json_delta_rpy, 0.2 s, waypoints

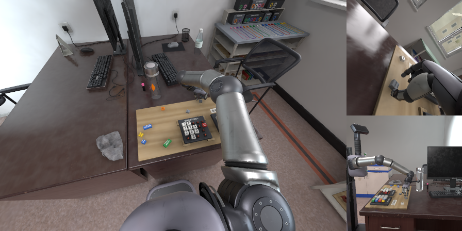R 571 -300 38, -6 -16 -98, -31 -94 17, 23, tips 13 15 105, 13 64 106, 5 37 62, -8 34 55. Base. Camera 122 -18 572, 56 -13 -82, -22 -97 0

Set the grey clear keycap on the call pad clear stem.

{"arm": {"position": {"x": -0.2, "y": 1.4, "z": -9.2}, "rotation": {"roll": 0.0, "pitch": 0.0, "yaw": 0.3}, "grip": 0.20, "thumb": {"thumb_x": 0.0, "thumb_y": 5.5, "thumb_z": 0.0}, "index": {"index_x": 0.0, "index_y": -5.5, "index_z": 0.0}, "middle": {"middle_x": 0.0, "middle_y": 0.0, "middle_z": 0.1}, "ring": {"ring_x": 0.0, "ring_y": 0.3, "ring_z": -0.6}}, "base": {"forward": 0.0, "left": 0.3, "turn_left": 0.0}}
